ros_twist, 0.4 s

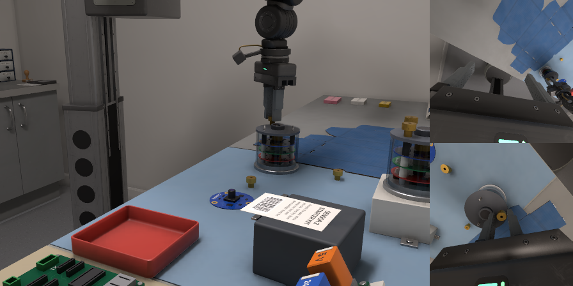R 476 -303 939, 0 0 -100, -55 83 0, 26. L 626 90 1248, 0 0 -100, 0 -100 0, 110. Base. Camera 515 -1281 1130, -17 95 -26, 98 18 1

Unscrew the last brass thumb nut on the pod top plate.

right_twist: {linear: {x: 0.001, y: -0.001, z: -0.004}, angular: {x: 0.00, y: 0.00, z: -1.42}}
right_gripper: {position: 0.026}
left_twist: {linear: {x: 0.000, y: 0.000, z: 0.000}, angular: {x: 0.00, y: 0.00, z: 0.00}}
left_gripper: {position: 0.110}
cmd_vel: {linear: {x: 0.000, y: 0.000}, angular: {z: 0.000}}
